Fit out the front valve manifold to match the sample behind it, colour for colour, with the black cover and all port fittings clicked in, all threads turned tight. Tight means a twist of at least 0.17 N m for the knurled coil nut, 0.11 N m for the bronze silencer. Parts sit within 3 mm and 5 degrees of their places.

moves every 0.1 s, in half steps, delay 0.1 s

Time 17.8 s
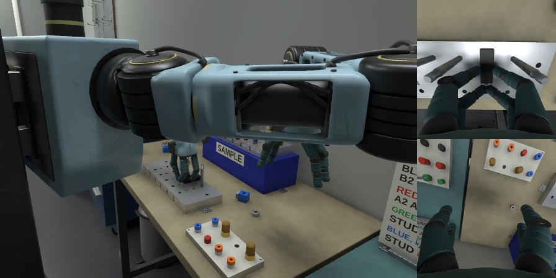C517 R547562395500600500427500568112t519434631i519566631m481566631r481434631e548513318 L484598457503600502554500416016t519516631i519484631m481494628r481506628e418523492

L496504500t500474486i500538475m500526481r500474481
L498506500t500474486i500539474m500526481r500474481
L498510500m500526481r500474481
L498514498
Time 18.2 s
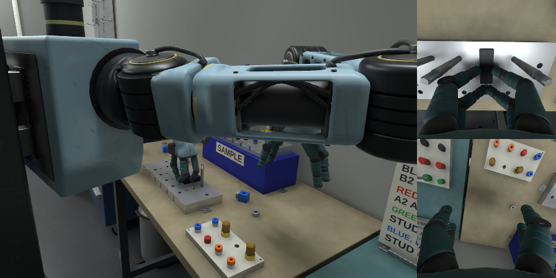C517 R547562395500600500427500568112t519434631i519566631m481566631r481434631e548513318 L484599457503600502554500416015t519515630i519484631m481495627r481505627e418523492

L498518500
L498522500
hold
hold
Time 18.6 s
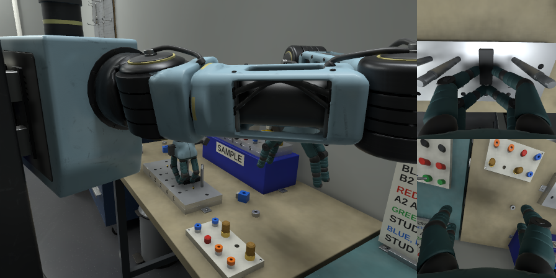C517 R547562394500600500427500568112t519434631i519566631m481566631r481434631e548513318 L484600457504600503554500416015t519514630i519484631m481495627r481505627e418524492

L496508500
L496500500
L496494500
L496490500
L496490500
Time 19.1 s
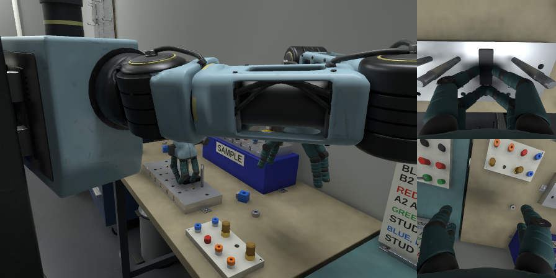C517 R547563395500600500427500568112t519434631i519566631m481566631r481434631e548513318 L484600457503600502553500416015t519515630i519484631m481495627r481505627e418524492

hold
hold
Lt500480491i500531484m500521487r500479487
L498490500t500493497i500511496m500507496r500493496
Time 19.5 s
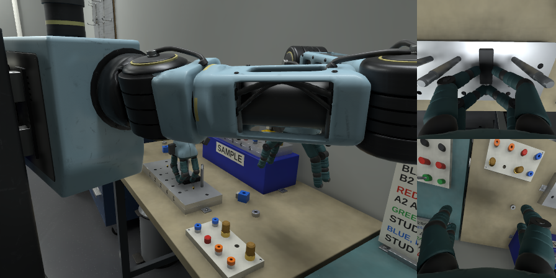C517 R547562395500600500427500568112t519434631i519566631m481566631r481434631e548513318 L484599457502600502553500415015t519515630i519484631m481495627r481505627e418524492

Lt500501500i500499500m500499500r500501500
L496488500t500503500i500497500m500497500r500503500
L492484503t500504500i500496500m500496500r500504500
L485476508t500502500i500499500m500494501r500506501
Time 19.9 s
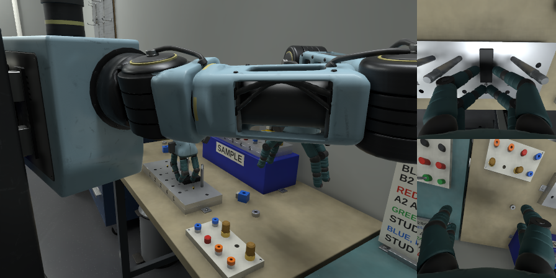C517 R547562395500600500427500568112t519434631i519566631m481566631r481434631e548513318 L484598457503600502554500416022t519518630i519480631m481492628r481508628e417523492

L466454523t500505500i500495499m500488502r500512502
L442432542i500497500m500488503r500512503
Re502500502 L414414561t500503501i500497500m500490502r500510502e389452517
L389408573498500502500
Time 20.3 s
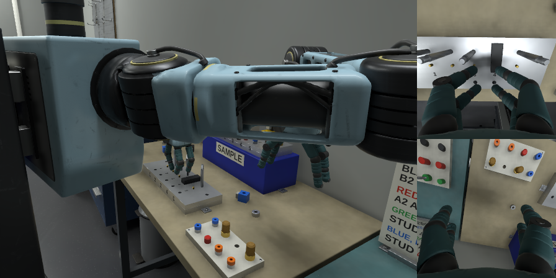C517 R548562395500600500427500568112t519434631i519566631m481566631r481434631e548513318 L476588463504600502554500416030t519523631i519477631m481480630r481520630e406518494

L371422579m500496501r500504501
L361442580498500504500t500501500
L359466574
L356484570
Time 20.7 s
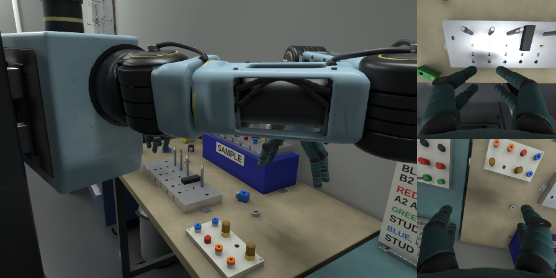C517 R547562395500600500427500568112t519434631i519566631m481566631r481434631e548513318 L457577475504600502554499416031t519524631i519476631m481477631r481523631e385514493

L353496563
L351498559498500504500
L348500551e369522394
L346500547e384526383
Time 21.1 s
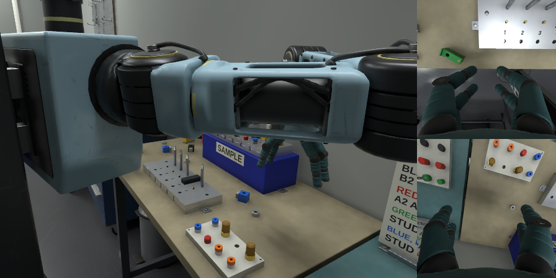C517 R547562395500600500427500568112t519434631i519566631m481566631r481434631e548513318 L433576486503600501553499415032t519524631i519476631m481476631r481524631e358516481

L345500539500500504500e399528375
L345500533e417524371
L354502526499500506500e436518384
L369500521e452512396
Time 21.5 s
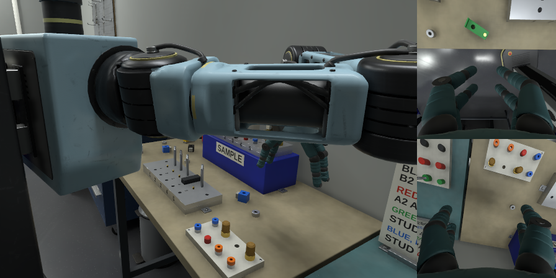C517 R547562395500600500427500568112t519434631i519566631m481566631r481434631e548513318 L404576493502600501554499416032t519524631i519476631m481476631r481524631e336521455

L399500514e470506425
L430500507e483502449
L460500502e493502475
L482500500
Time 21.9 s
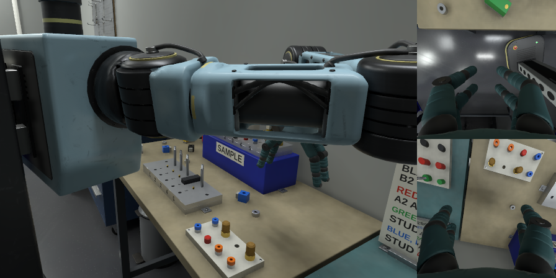C517 R547562395500600500427500568112t519434631i519566631m481566631r481434631e548513319 L390576495501600500553500415032t519524631i519476631m481476631r481524631e332522444

hold
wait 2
R498498498 L498498498
R498488498e500484500 L498488498e500490500
R498472498e500466500 L498472498e500472498
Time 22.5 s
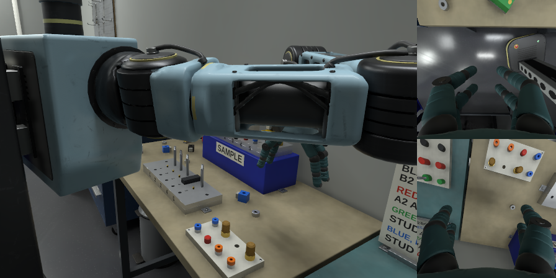C517 R547562395500600500427500568112t519434631i519566631m481566631r481434631e548513319 L390576495500600500553500416032t519524631i519476631m481476631r481524631e332522444

R500456498e500450500 L500456498e500456500
R500450498e500446500 L500450498e500448500
R500454498e500452500 L500454498e498454498
R500470498e500468500 L500468498e500466502
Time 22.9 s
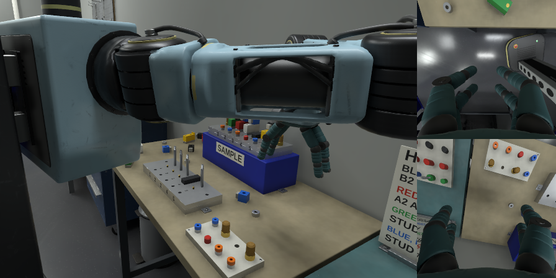C517 R547555395500600500427500568112t519434631i519566631m481566631r481434631e548504319 L389569495500600500554500416032t519524631i519476631m481476631r481524631e332514444

hold
R498494498
hold
hold
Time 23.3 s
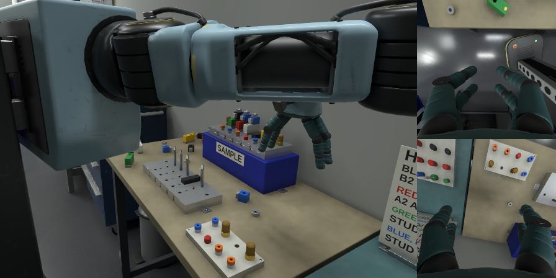C517 R547553395500600500427500568112t519434631i519566631m481566631r481434631e548503319 L390566495500600500554500416032t519524631i519476631m481476631r481524631e332512444

hold
B500501500
B499509498
L498500498 B499521495
B498534492
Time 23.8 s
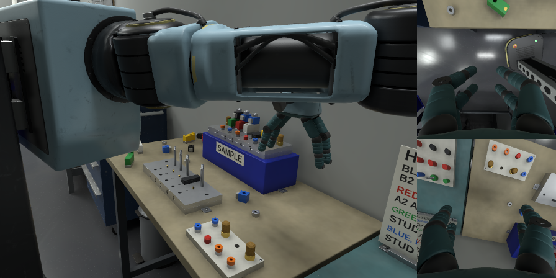C517 R546553395500600500427500569112t519434631i519566631m481566631r481434631e544503320 L389565496499600500553501415032t519524631i519476631m481476631r481524631e330512447

B498544490
B497552488
B497556487
B497557486
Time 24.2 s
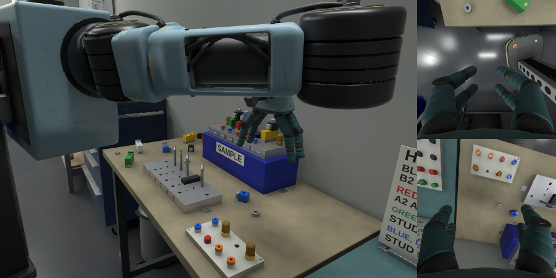C517 R531552405500600500429500571112t519434631i519566631m481566631r481434631e526503330 L377566511500600500550500414032t519524631i519476631m481476631r481524631e316512464

B498554487
B498548489
B498540491
B498529493
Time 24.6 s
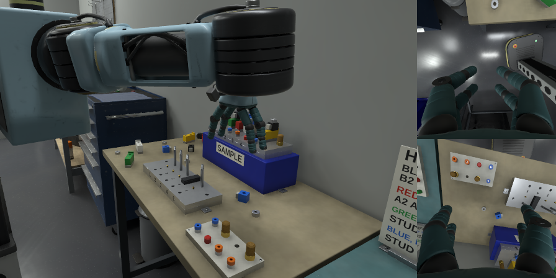C517 R515552416500600500432501573112t519434631i519566631m481566631r481434631e509503341 L365566527500600500547500412032t519524631i519476631m481476631r481524631e303512482

B499516496
hold
hold
hold
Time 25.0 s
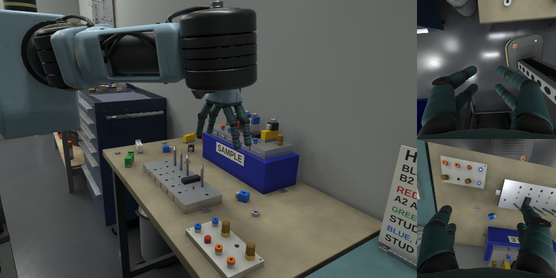C517 R511552419500600500433500574112t519434631i519566631m481566631r481434631e505503342 L362566531500600500546500411032t519524631i519476631m481476631r481524631e301512485

hold
hold
hold
hold
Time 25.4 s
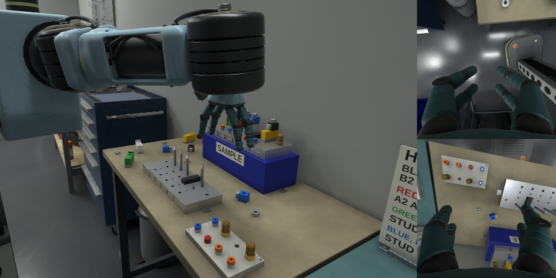C517 R511553419500600500433500574112t519434631i519566631m481566631r481434631e506503343 L362566531500600500546500411032t519524631i519476631m481476631r481524631e301512485

hold
hold
hold
hold
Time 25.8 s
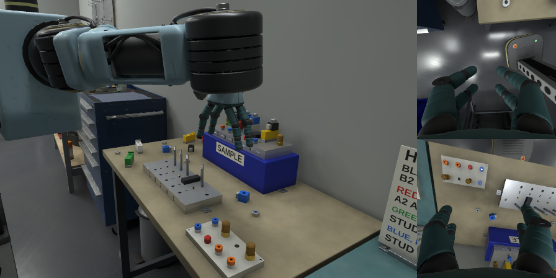C517 R511553419500600500433500574112t519434631i519566631m481566631r481434631e506503343 L362566531500600500546500411032t519524631i519476631m481476631r481524631e301512485

R498500498t500506500i500494500m500494500r500506500
R500504496t500512500i500488500m500488500r500512500
R499510494500498500500t500512500i500488500m500488500r500512500
R501514490500496500500t500511500i500489500m500489500r500511500
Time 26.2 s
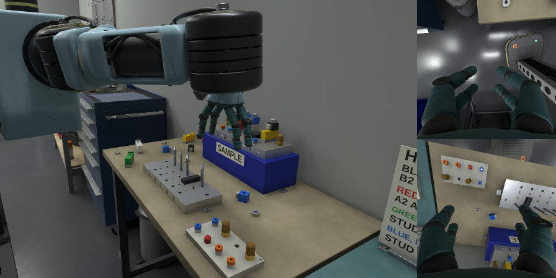C517 R511553419500600500433500574099t519443631i519558632m481558632r481442632e506503342 L362566531500600500546500411032t519524631i519476631m481476631r481524631e301512485

R501520488t500511500i500489500m500489500r500511500
R503524486500494500500t500511500i500489500m500489500r500511500
R502532484500494500500t500511500i500489500m500489500r500511500
R502538482500492500500t500511500i500489500m500489500r500511500
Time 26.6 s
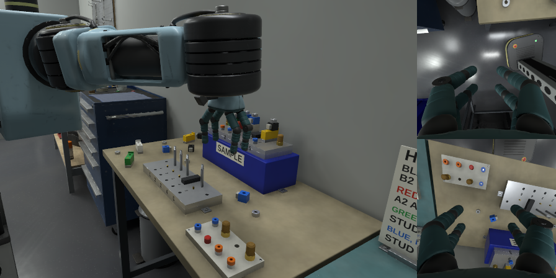C517 R512556417500600500431500573075t519455631i519547631m481547631r481453632e505504341 L362566531500600500546500411032t519524631i519476631m481476631r481524631e301512485

R504544478500490500500t500511500i500489500m500489500r500511500
R504548476502490500500t500512500i500489500m500489500r500511500
R505552473500490500500t500512500i500488500m500488500r500512500
R503552474500490500500t500506500i500488500m500488500r500512500
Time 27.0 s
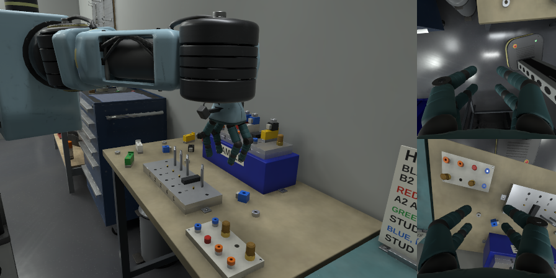C517 R512564414500600500427500568045t519471632i519532632m481532632r481468632e503506337 L362566531500600500546500411032t519524631i519476631m481476631r481524631e301512485

R505554473500488498500t500505499i500494499m500494499r500506499
R505554473500488498500t500502499
R505554473500488500500t500507498i500492497m500492497r500509497
R505552473500488500500t500501500i500497500m500497500r500503500
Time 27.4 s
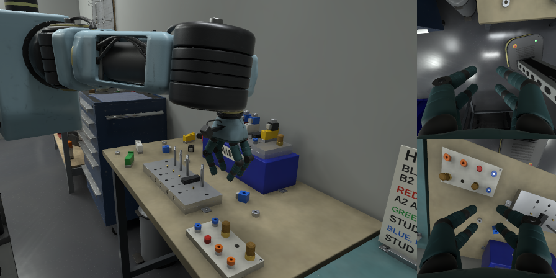C517 R514574409500600500423500563030t519478631i519524631m481524631r481476631e501508335 L362566531500600500546500411032t519524631i519476631m481476631r481524631e301512485

R503552474502490500500t500506499i500489498m500489498r500510498
R503552474502490500500t500498501i500502501m500502501r500498501
R504550476500490498500i500502501m500502501
R504544478500490498500r500496501
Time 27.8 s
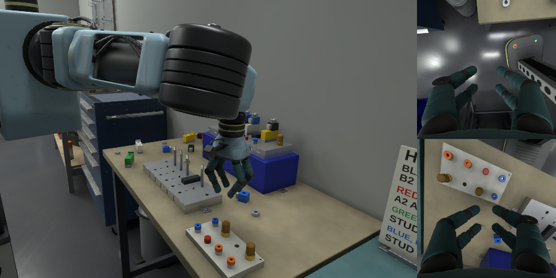C517 R515583405500600500419500558022t519481630i519519630m481519630r481481630e499509333 L362566531500600500546500411032t519524631i519476631m481476631r481524631e301512485

R504538481500492498500
R502532484500494500500
R501526486500494500500i500501500m500501500
R501522488
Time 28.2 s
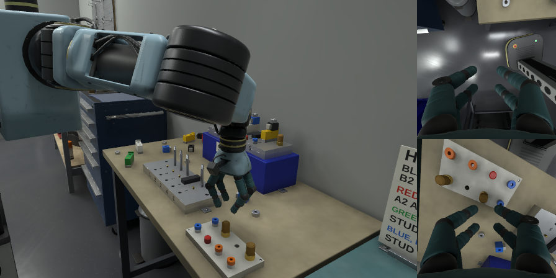C517 R515589403500600500416500555026t519479631i519521631m481521631r481479631e499510332 L362566531500600500546500411032t519524631i519476631m481476631r481524631e301512485

R501516492
R501510494500498500500
hold
hold
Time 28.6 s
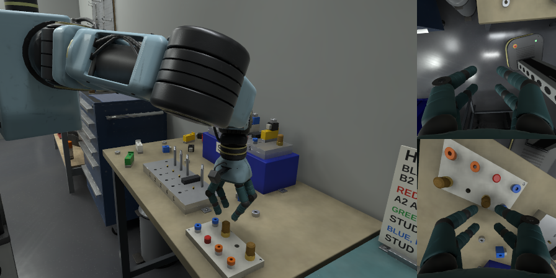C517 R516592401500600500415500553027t519478631i519522631m481522631r481479631e499510332 L362566531500600500546500411032t519524631i519476631m481476631r481524631e301512485

hold
R498506498
R498516496502500500500
R498528496
R498536496
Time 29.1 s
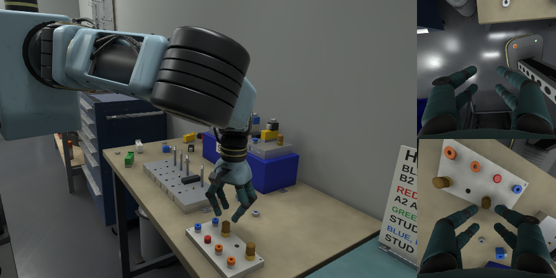C517 R516594401500600500415500553027t519478631i519522631m481522631r481479631e499510332 L362566531500600500546500411032t519524631i519476631m481476631r481524631e301512485

R500534498
R500524498t500505500i500495500m500495500r500504500
R500514500
R498508500t500505500r500504500
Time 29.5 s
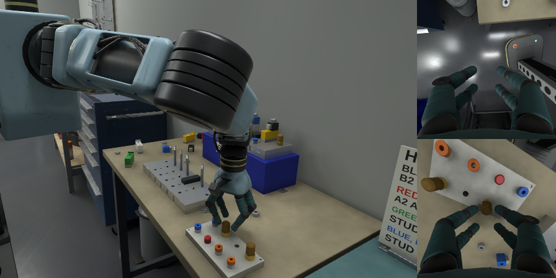C517 R516599401500600500415500553022t519481631i519519631m481519631r481480631e500511333 L362566531500600500546500411032t519524631i519476631m481476631r481524631e301512485

Rt500505500i500495500m500495500r500504500
Rt500503500i500495500m500495500r500504500
Rt500499500i500501500r500504500
Rt500503499i500497499m500499499r500501500
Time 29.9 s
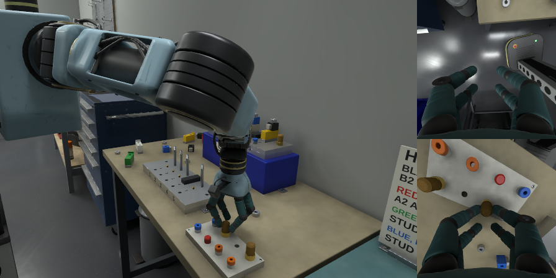C517 R516600401500600500415500552016t519484631i519516631m481515631r481485631e500512334 L362566531500600500546500411032t519524631i519476631m481476631r481524631e301512485

R500498498t500506498i500492497m500495498r500505498
R500494498t500509497i500488496m500491496r500508497
R498484498m500492497
R494474503500498500500i500488496r500505498
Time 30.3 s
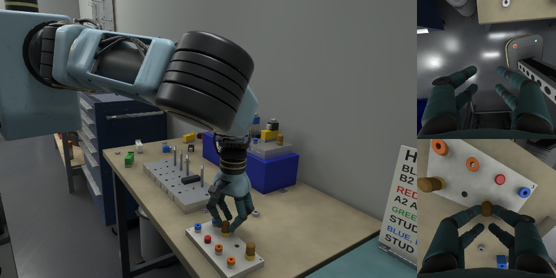C517 R516600401500600500415500553014t519485631i519516631m481509629r481490629e500512334 L362566531500600500546500411032t519524631i519476631m481476631r481524631e301512485

R479458514500488500500
R461446530500474500500
R431448553500454500500
R407458575500438500500e537498553
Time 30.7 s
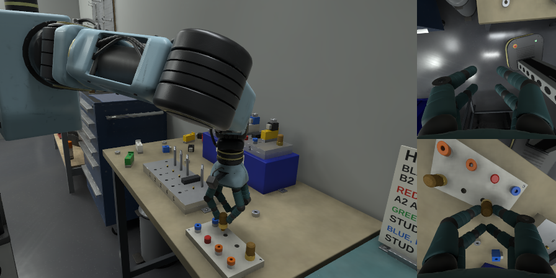C517 R512592404500600501411500545014t519485631i519516631m481506628r481492628e500511334 L362566531500600500546500411032t519524631i519476631m481476631r481524631e301512485

R389476595500422500500e553504587
R382488606500414500500e562502619
R382496612500408500500
R387498616500408500500
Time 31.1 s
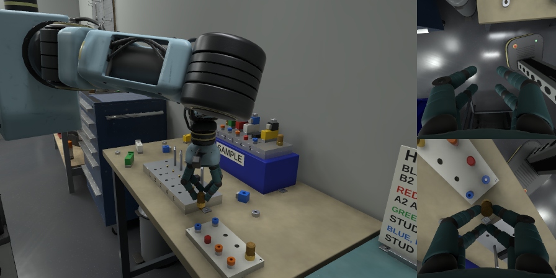C517 R496588417500600500400500508014t519485631i519516631m481506628r481492628e507511345 L362566531500600500546500411032t519524631i519476631m481476631r481524631e301512485

R395498617500408500500
R401498618500408502500
R409498621502406502500
R418500623502406502500e481504659
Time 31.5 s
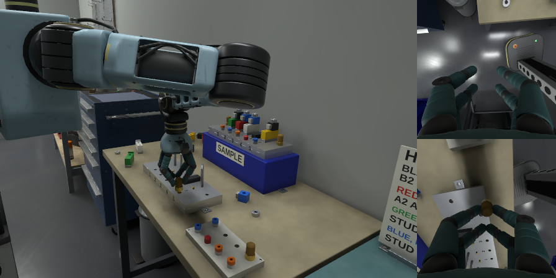C517 R476588440501600499414500450014t519485631i519516631m481506628r481492628e513514380 L362566531500600500546500411032t519524631i519476631m481476631r481524631e301512485

R428500626502406502500
R438498627502408502500
R448498630502408502500
R459498633502408500500
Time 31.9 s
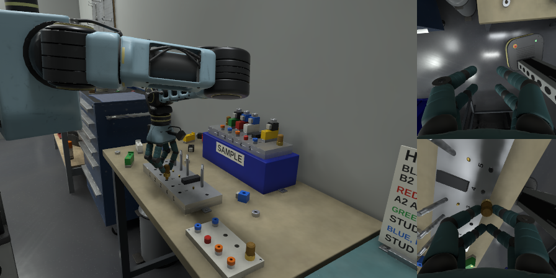C517 R464588461500600499453499412014t519485631i519516631m481506628r481492628e506514404 L362566531500600500546500411032t519524631i519476631m481476631r481524631e301512485

R469498636502406500500
R477498637504408500500
R486504628504416502500
R493514613504426502500
